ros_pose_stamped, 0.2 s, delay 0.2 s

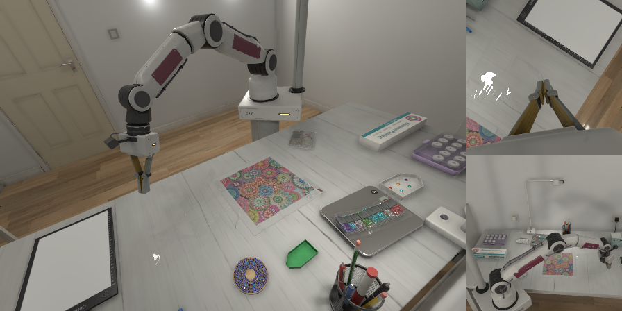R 741 -260 118, 35 -7 -94, -1 -100 7, 1. Camera 1106 202 561, -75 -29 -59, -28 95 -12
pose: {position: {x: 0.7407, y: -0.2601, z: 0.1175}, orientation: {x: 0.984, y: 0.001, z: 0.176, w: 0.034}}
gripper: {position: 0.0012}

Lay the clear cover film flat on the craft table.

pose: {position: {x: 0.7483, y: -0.3269, z: 0.0500}, orientation: {x: 0.982, y: 0.000, z: 0.185, w: 0.050}}
gripper: {position: 0.0005}
